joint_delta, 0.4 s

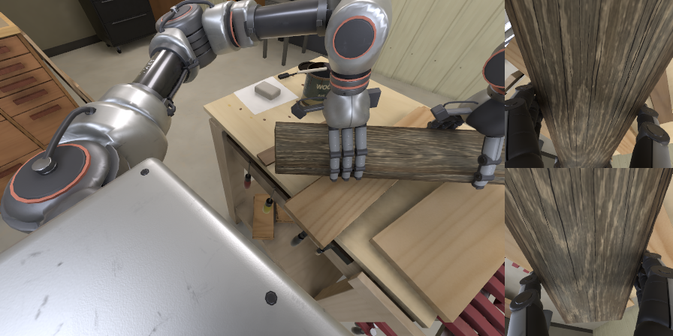R joints 124 12 -121 94 113 -73 32, 629 -90 126, 14 -15 -98, 78 62 2, 126, tips 0 -80 142, 23 77 144, 0 77 145, -23 76 145. L joints 93 39 -77 111 -85 91 111, 467 113 127, 11 -18 -98, 78 62 -2, 126, tips 0 79 142, 23 -78 144, 0 -77 145, -23 -76 145. Torso joints 599. Base. Camera 107 49 461, 45 40 -80, 66 -75 0

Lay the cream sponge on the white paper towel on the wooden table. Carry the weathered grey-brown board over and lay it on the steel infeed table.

R503501502504499500497498t500524508i500486505m500485505r500487504 L502500501503501501502497t500479507i500508503m500516506r500513505 B496492518
